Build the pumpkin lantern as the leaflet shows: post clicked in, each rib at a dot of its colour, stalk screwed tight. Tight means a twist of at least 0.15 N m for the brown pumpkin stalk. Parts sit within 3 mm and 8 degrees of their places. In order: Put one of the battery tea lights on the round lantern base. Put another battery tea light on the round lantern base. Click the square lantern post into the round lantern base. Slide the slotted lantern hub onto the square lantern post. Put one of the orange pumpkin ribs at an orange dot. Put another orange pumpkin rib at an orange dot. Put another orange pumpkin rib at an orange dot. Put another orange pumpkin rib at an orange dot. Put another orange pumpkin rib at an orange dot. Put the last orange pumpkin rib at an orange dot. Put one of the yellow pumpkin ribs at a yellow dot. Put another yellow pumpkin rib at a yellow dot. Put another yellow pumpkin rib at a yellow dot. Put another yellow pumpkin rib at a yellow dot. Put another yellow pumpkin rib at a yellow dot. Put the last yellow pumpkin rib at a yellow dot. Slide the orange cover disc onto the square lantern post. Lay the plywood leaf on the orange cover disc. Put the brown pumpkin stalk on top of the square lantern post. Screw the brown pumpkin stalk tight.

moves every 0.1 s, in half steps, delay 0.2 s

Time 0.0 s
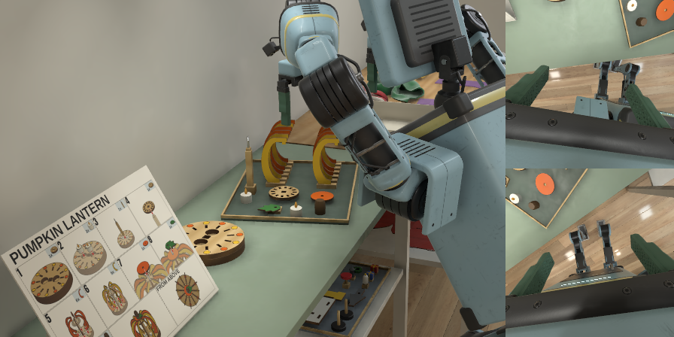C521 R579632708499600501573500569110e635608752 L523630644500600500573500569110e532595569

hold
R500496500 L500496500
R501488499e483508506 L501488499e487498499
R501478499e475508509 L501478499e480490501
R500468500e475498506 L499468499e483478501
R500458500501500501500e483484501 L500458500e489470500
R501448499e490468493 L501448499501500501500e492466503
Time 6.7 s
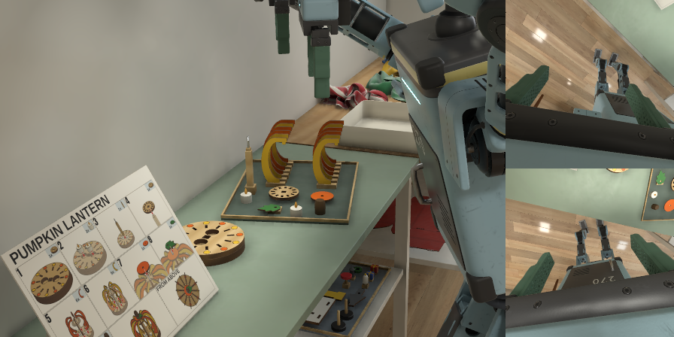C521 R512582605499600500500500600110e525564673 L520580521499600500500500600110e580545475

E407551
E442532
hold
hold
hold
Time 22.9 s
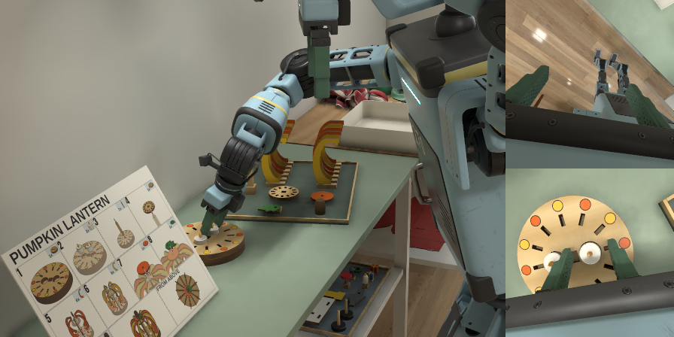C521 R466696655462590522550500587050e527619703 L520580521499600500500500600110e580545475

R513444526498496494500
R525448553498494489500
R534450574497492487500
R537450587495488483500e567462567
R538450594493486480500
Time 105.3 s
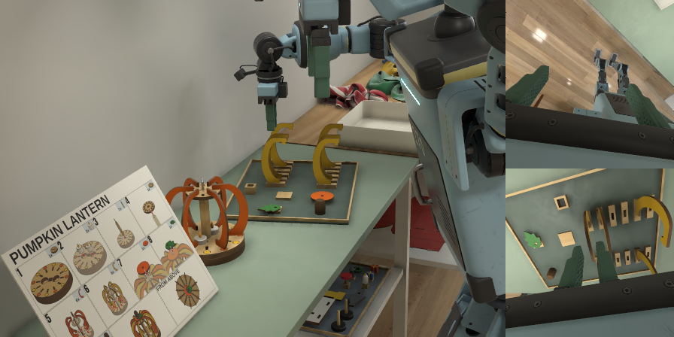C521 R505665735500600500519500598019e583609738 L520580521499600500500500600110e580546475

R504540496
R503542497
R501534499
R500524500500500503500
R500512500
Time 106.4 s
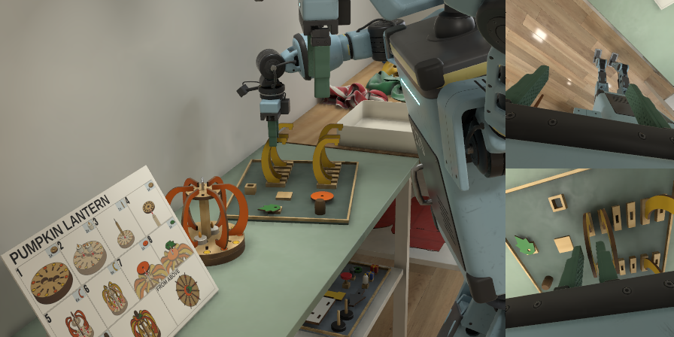C521 R506676735499600500519500598019e584610738 L520580521499600500500500600110e580546475

hold
R500496500
R500484500
R499470499
R495456497
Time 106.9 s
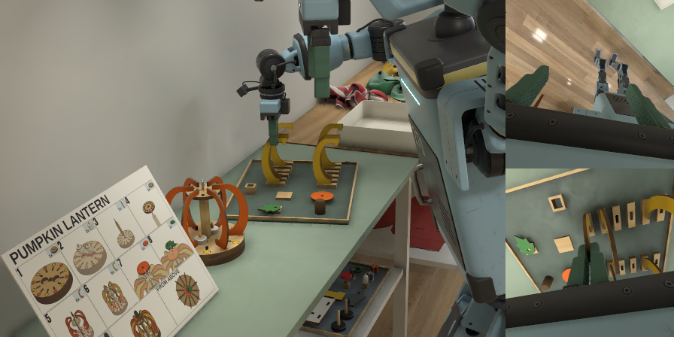C521 R506675735499600500519500598004e584610738 L520580521499600500500500600110e580546475

R486448491
R465450475
R440454459e440510489
R423456446e416514481
R413454438500502500500
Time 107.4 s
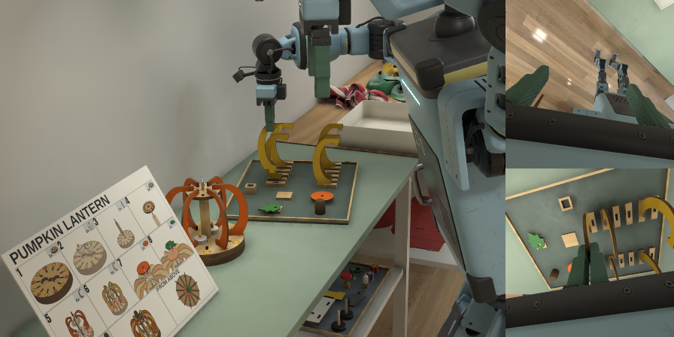C521 R501663731499600500519501598004e577611737 L521580521499600500500500600110e580546475

R412460431500506500500
R410460428500508500500
R411462426500508500500
R413466425501508501500
R414472421501510501500
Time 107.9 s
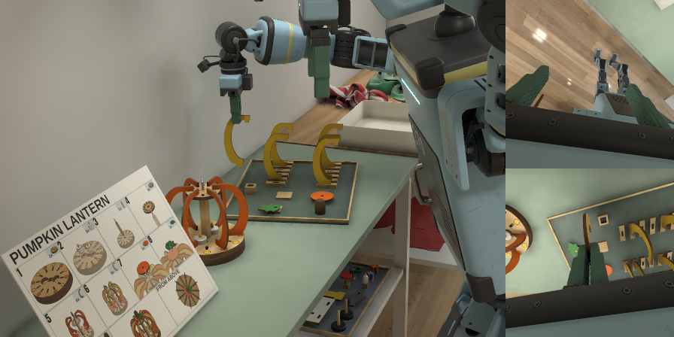C521 R478651713500600499523501597004e550613726 L520580521499600500500500600110e580545475

R416476417500510500500
R418480413500510500500
R421486410501510501500
R426496408501510501500
R435508402501512501500
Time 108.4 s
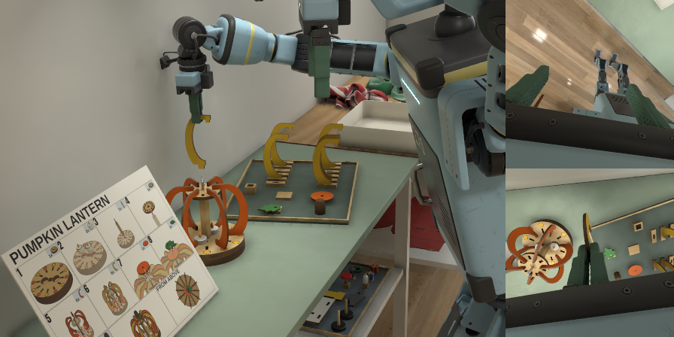C521 R456644690500600500532500595004e527610705 L520580521499600500500500600110e580545475

R451526399500510500500
R469544402500508500500
R497562415501508501500
R523574432501508501500
R537574457
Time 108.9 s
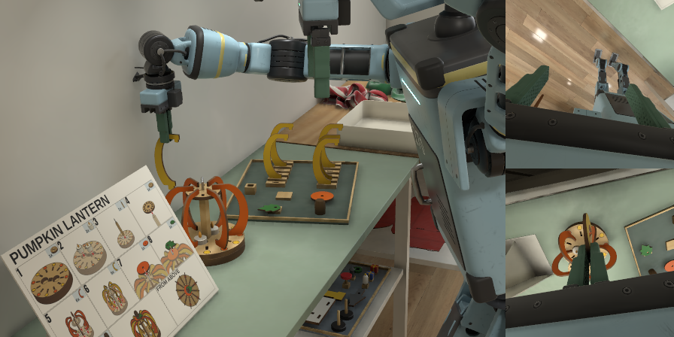C521 R444652661500600501542499591004e516611685 L520580520499600500500500600110e580545475

R534564475497504500500
R526548487
R517532493
R509516495
hold
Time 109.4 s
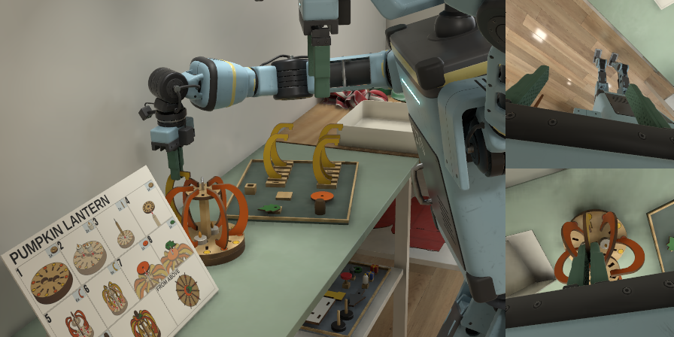C521 R451667654500600500544500590004e520622690 L520580521499600500500500600110e580545475

R500500500
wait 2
R501502501501498501500
R503506503500498503500
R503510503
R500510503
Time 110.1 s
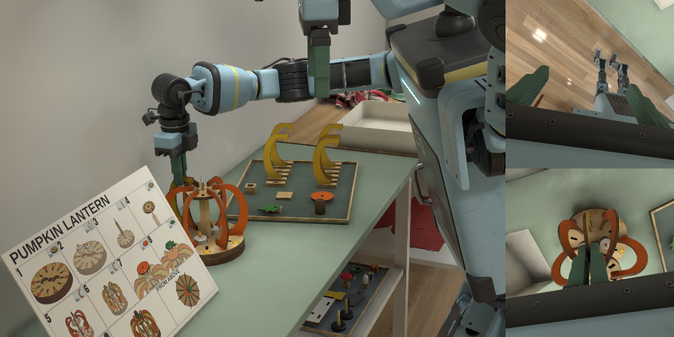C521 R452669654499600500544500590004e521623691 L520580521499600500500500600110e580545475

R500510500
R500512500
R500514500501500501500
R500510500
R500506500
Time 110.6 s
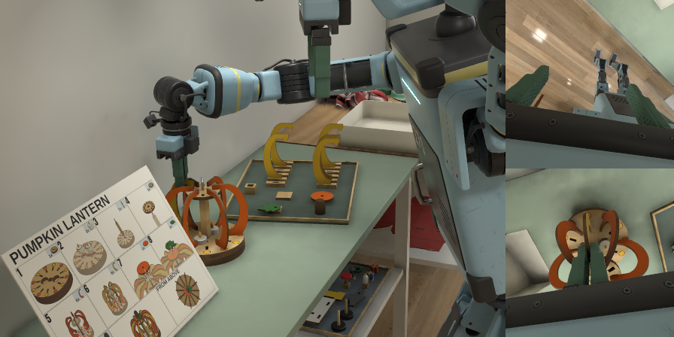C521 R452672654499600500544501590004e521624691 L520580521499600500500500600110e580545475

hold
hold
hold
R499502501500500500515
hold
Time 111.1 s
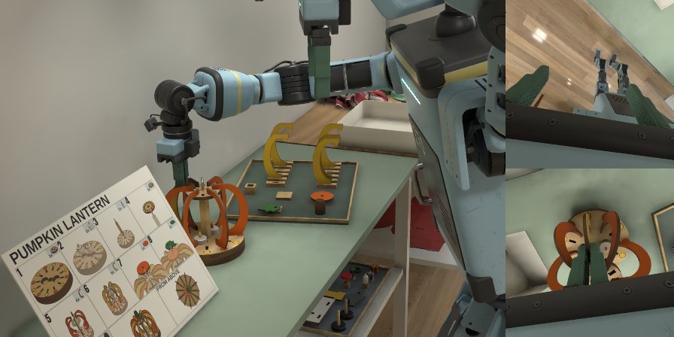C521 R452672655499600500544501590004e521624691 L520580521499600500500500600110e580545475

R500500500
hold
R500488500
R500468500
R505458509500506500500
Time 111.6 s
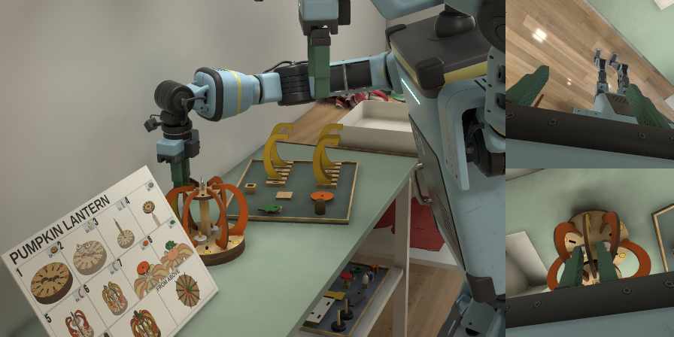C521 R452671655499600500544501590019e521624691 L520580521499600500500500600110e580545475

R516464524500516500500
R528474544500530500500
R540484566500544500500
R546492577500556500500
R549496577499564499500
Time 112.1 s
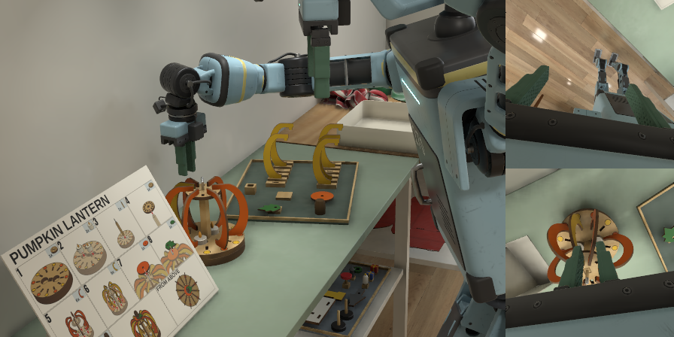C521 R457663664498600500562501579019e526621701 L520580521499600500500500600110e580545475

R549498574500570497500
R548498572500574497500
R545498569500574500500
R544498571500576500500
R544498568500578500500
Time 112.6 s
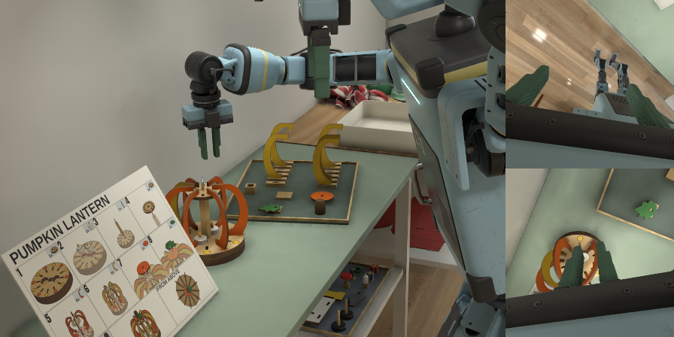C521 R471663686499600500598501518019e540622717 L520580521499600500500500600110e580545475

R543498566500578500500
R543498566500578500500
R543500566500578497500
R543498566500578497500
R545498567500576500500
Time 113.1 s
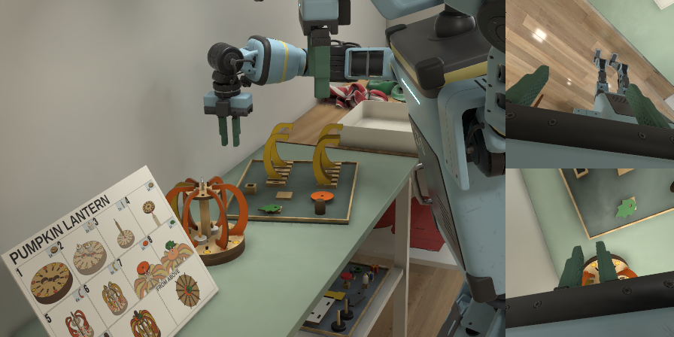C521 R481662702499600500589501454019e554621728 L520580521499600500500500600110e580545475

R545496567500576500500
R545498569501576499500
R547498571501574499500
R548498572500570500500
R548498572500566500500
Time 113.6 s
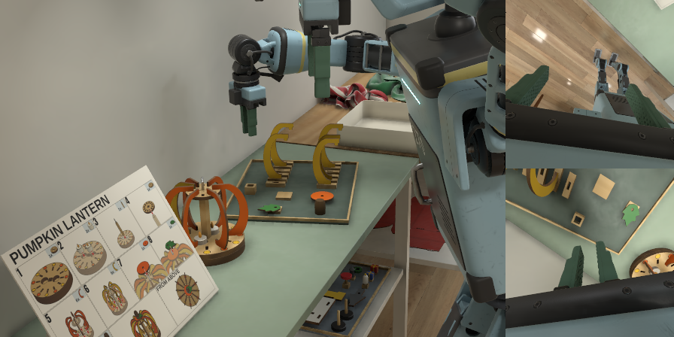C521 R493662721500600500537500407019e570616735 L520580521499600500500500600110e580545475

R548498572501560499500
R544498568501550499500
R537502558500538500500
R527510540501524501500
R514518519500512500500
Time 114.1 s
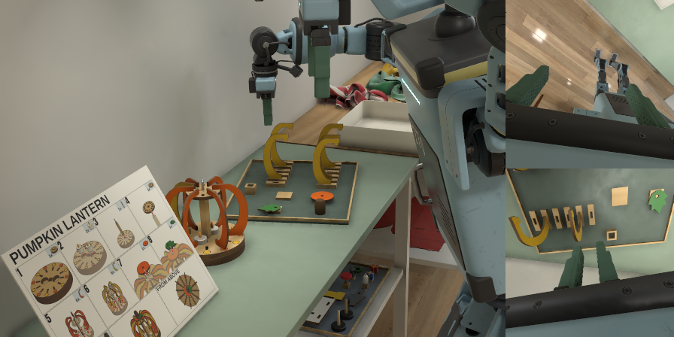C521 R506662741500600499484499401019e583609738 L520580521499600500500500600110e580545475

R507518507
hold
hold
hold
R499516499
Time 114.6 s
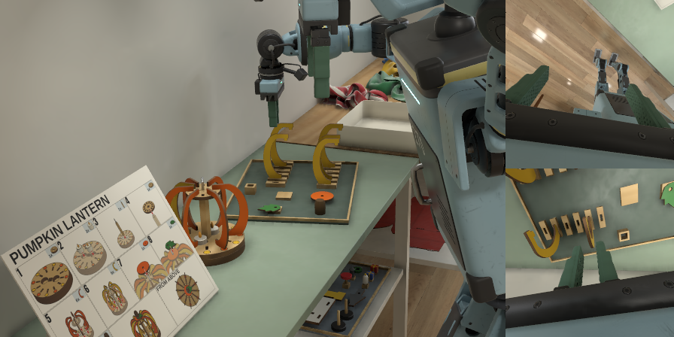C521 R507665743500600499481499402019e585608739 L520580521499600500500500600110e580545475

R500532497501500501500
R501542499
R500540500
R500536500
R500524500
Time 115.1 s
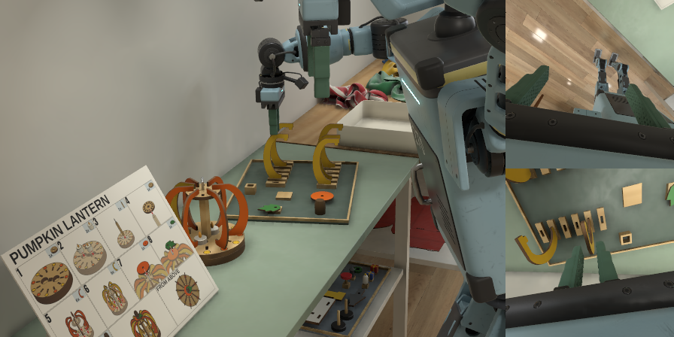C521 R507673742500600500481500402019e585609739 L520580521499600500500500600110e580545475

R500512500
hold
hold
R500500500500500500480
hold
hold
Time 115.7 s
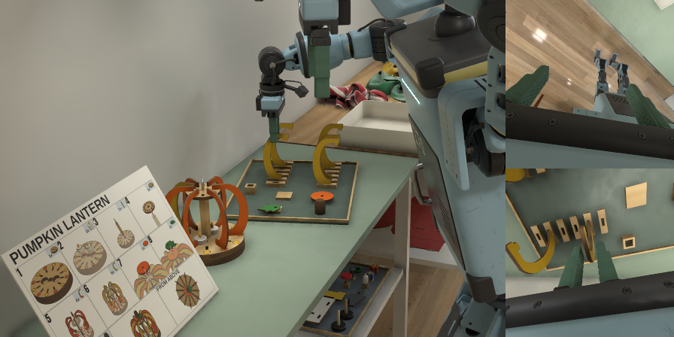C521 R507676742499600500481500402019e584610738 L520580521499600500500500600110e580545475

hold
R500496500
R500482500
R499466499
R494456487500498500500
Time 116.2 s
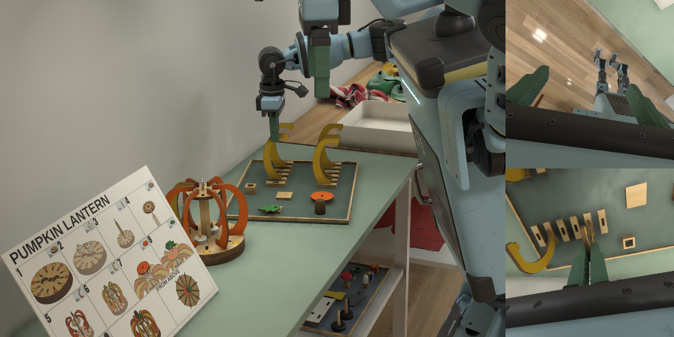C521 R507675742499600500481500402004e585610739 L520580521499600500500500600110e580545475

R482452471500496500500
R464452444501494499500
R448456417500490497500
R439458404500486500500e430526484
R437456401500484500500
